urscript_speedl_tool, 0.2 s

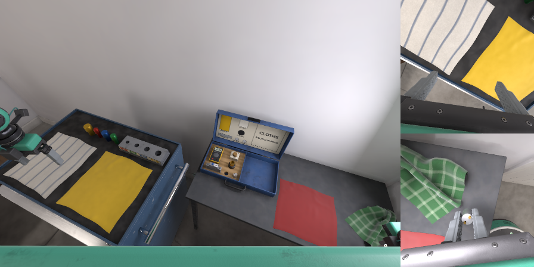R 673 735 89, 19 98 -2, -5 -1 -100, 19. L -543 507 310, 0 100 0, 100 0 0, 110. Base. Head 0 49. Camera 829, 0 76 65, 100 0 0

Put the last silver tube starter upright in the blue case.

speedl(in_tool([-0.211, -0.128, -0.041, 0.15, -0.03, -0.83]), a=5) # right
rq_move(254) # right
speedl(in_tool([0.002, 0.001, 0.001, 0.00, 0.00, 0.00]), a=5) # left
rq_move(0) # left
set_base([0.000, 0.000, 0.00])
set_head([0.00, 0.00])
